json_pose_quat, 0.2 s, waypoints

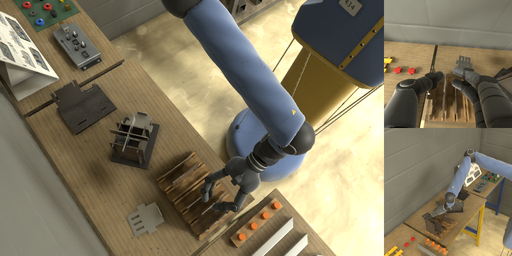R 811 50 243, 70 -8 -71, -11 -99 1, 19, tips 0 -21 176, 15 20 178, -15 20 178. Base. Camera 1036 78 1187, -34 -24 -91, -70 71 8
{"arm": {"position": [0.811, 0.050, 0.243], "rotation": [0.027, 0.924, -0.047, 0.379], "gripper": 0.019, "thumb": [0.000, -0.021, 0.176], "index": [0.015, 0.020, 0.178], "middle": [-0.015, 0.020, 0.178]}, "base": [0.000, 0.000, 0.000]}

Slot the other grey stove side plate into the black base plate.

{"arm": {"position": [0.807, 0.085, 0.240], "rotation": [0.023, 0.923, -0.049, 0.380], "thumb": [0.000, -0.022, 0.176]}}
